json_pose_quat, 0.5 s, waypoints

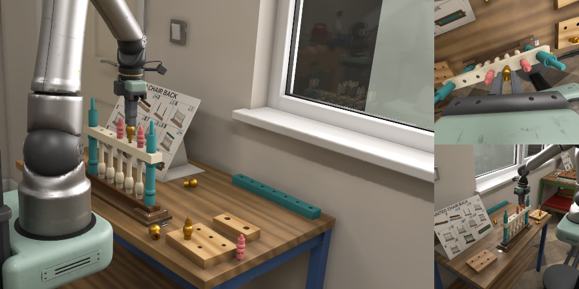R 391 226 257, 0 0 -100, -25 -97 0, 17. Base. Camera -441 -921 657, 68 66 -31, 71 -70 7
{"arm": {"position": [0.391, 0.226, 0.257], "rotation": [0.000, 0.992, -0.127, 0.002], "gripper": 0.017}, "base": [0.000, 0.000, 0.000]}

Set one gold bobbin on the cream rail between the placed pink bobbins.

{"arm": {"position": [0.392, 0.226, 0.246], "rotation": [0.002, 0.992, -0.127, 0.005], "gripper": 0.000}}
